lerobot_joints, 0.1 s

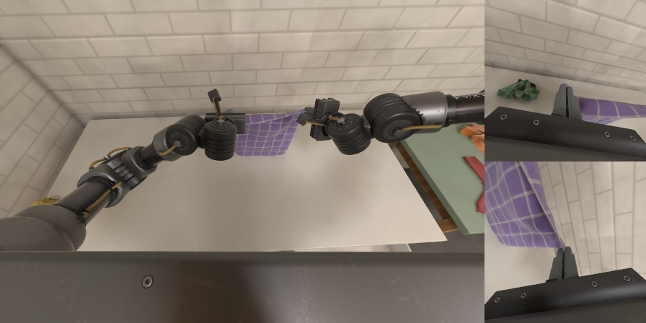R joints 97 46 -119 130 -21 -67 39, 585 -221 1116, 89 14 -44, 44 3 90, 2. L joints 49 15 -59 120 -36 -100 96, 573 42 1118, 91 -4 -42, -3 -100 2, 1. Torso joints 846. Base. Head 0 57. Camera 120 -2 1528, 54 0 -84, 0 -100 0
{"right_j1.pos": 97.3, "right_j2.pos": 46.4, "right_j3.pos": -119.4, "right_j4.pos": 129.8, "right_j5.pos": -21.1, "right_j6.pos": -66.5, "right_j7.pos": 38.8, "right_grip.pos": 2, "left_j1.pos": 48.7, "left_j2.pos": 14.6, "left_j3.pos": -59.3, "left_j4.pos": 120.3, "left_j5.pos": -36.3, "left_j6.pos": -99.6, "left_j7.pos": 95.9, "left_grip.pos": 1, "t1.pos": 846.2, "forward.pos": 0.0, "left.pos": 0.0, "turn_left.pos": 0.0, "pan.pos": 0.1, "tilt.pos": 57.2}

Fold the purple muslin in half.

{"right_j1.pos": 93.3, "right_j2.pos": 49.8, "right_j3.pos": -118.7, "right_j4.pos": 130.0, "right_j5.pos": -13.5, "right_j6.pos": -65.2, "right_j7.pos": 29.2, "right_grip.pos": 0, "left_j1.pos": 46.2, "left_j2.pos": 12.8, "left_j3.pos": -58.8, "left_j4.pos": 119.2, "left_j5.pos": -35.3, "left_j6.pos": -100.2, "left_j7.pos": 94.1, "left_grip.pos": 0, "t1.pos": 846.2, "forward.pos": 0.0, "left.pos": 0.0, "turn_left.pos": 0.0, "pan.pos": 0.1, "tilt.pos": 57.2}
